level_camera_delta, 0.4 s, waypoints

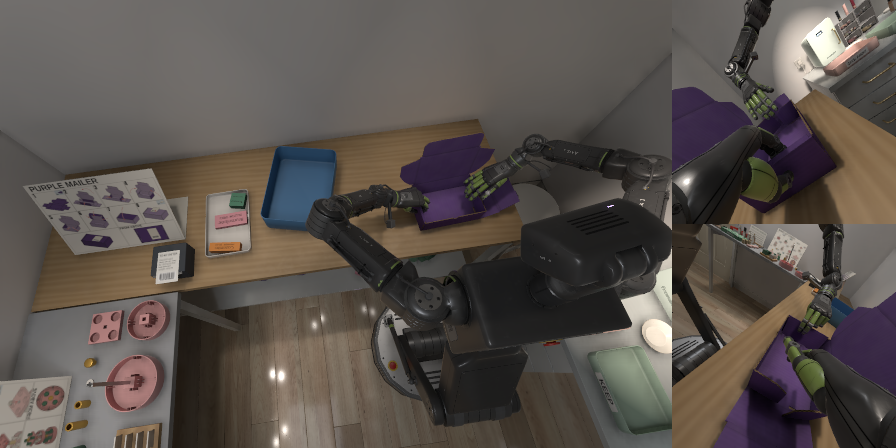R 527 1042 586, 1 98 -20, -98 -3 -21, 1, tips 55 104 74, 23 117 119, 4 122 122, -13 118 118, -37 119 90. L 271 1077 542, 36 93 7, -91 37 -18, 10, tips 15 -40 123, 23 -65 125, 6 -65 124, -10 -43 56, -22 -41 51. Base. Camera 1130, -3 91 41, 100 3 0

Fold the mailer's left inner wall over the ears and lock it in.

R576474530513496473499t500500500i500500500m500500500r500500500l500500500 L500501500500500500490t500491497i500505499m500505498r500500501l501500500 B500500500
